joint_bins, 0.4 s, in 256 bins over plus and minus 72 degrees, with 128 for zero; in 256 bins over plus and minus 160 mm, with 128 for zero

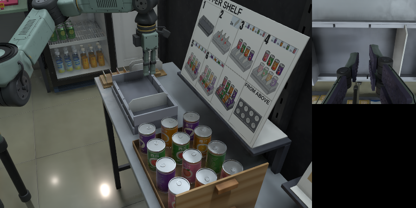R joints -65 107 78 105 70 96 -43, 686 80 156, 0 -1 -100, 1 -100 1, 16. Torso joints 619. Base. Camera 385 -776 655, 29 75 -59, 93 -37 -1

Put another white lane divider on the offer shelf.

124 125 133 104 135 131 156 34 128 128 128 128
